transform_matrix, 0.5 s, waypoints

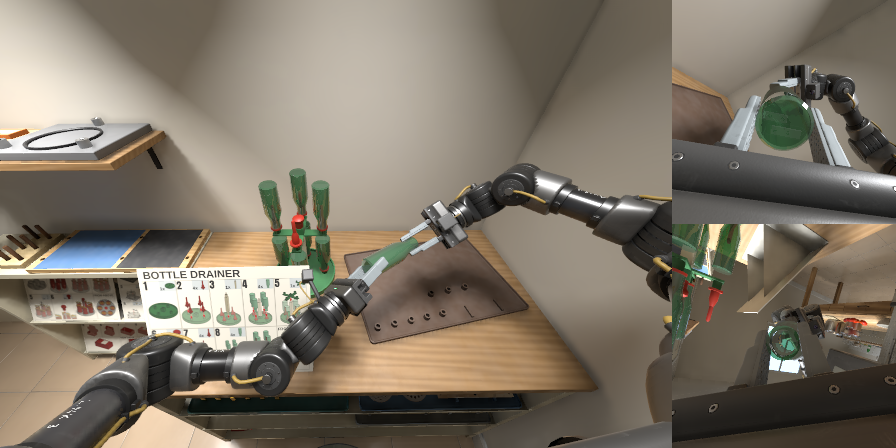R 508 -257 299, -16 88 -45, -80 -38 -46, 30. L 459 -152 302, 58 -79 18, -61 -28 74, 49. Base. Head -9 40. Camera 134 -13 712, 75 -12 -65, -15 -99 0
right matrix: 0.572 -0.804 -0.161 0.508 -0.285 -0.379 0.881 -0.257 -0.769 -0.458 -0.446 0.299; gripper: 0.030
left matrix: 0.536 -0.610 0.583 0.459 0.538 -0.285 -0.793 -0.152 0.650 0.739 0.176 0.302; gripper: 0.049
base: 0.000 0.000 0.000
head: -0.152 0.702

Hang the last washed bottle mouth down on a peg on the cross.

right matrix: 0.574 -0.803 -0.158 0.507 -0.286 -0.378 0.881 -0.258 -0.767 -0.460 -0.447 0.301; gripper: 0.057
left matrix: 0.539 -0.609 0.582 0.458 0.531 -0.290 -0.796 -0.152 0.654 0.738 0.167 0.301; gripper: 0.040
